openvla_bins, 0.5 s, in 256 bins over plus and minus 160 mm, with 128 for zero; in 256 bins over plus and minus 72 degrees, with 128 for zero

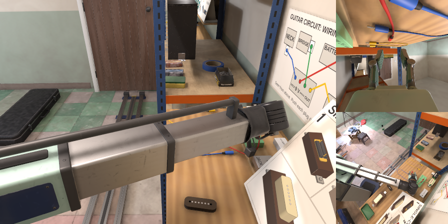R 165 42 782, -39 14 91, -87 27 -41, 44. Base. Camera 510, -1 -85 -53

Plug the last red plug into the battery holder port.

122 133 144 129 143 138 54 128 128 128
